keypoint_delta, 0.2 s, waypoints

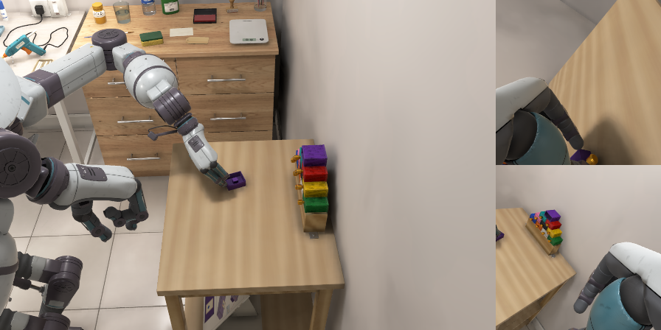R -223 625 507, 0 100 0, 89 0 46, 11, tips 22 36 153, 23 80 155, 8 54 93. L -88 992 988, 44 89 11, -42 10 90, 7, tips 21 -38 154, 24 -78 154, 9 -54 93. Base. Camera 1834, 0 69 72, 100 1 0

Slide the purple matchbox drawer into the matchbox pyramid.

R500500500504500503496500499t500499500i500500500m500500500 L499516501504498495500499503t500496500i500501500m500500499 B500500500
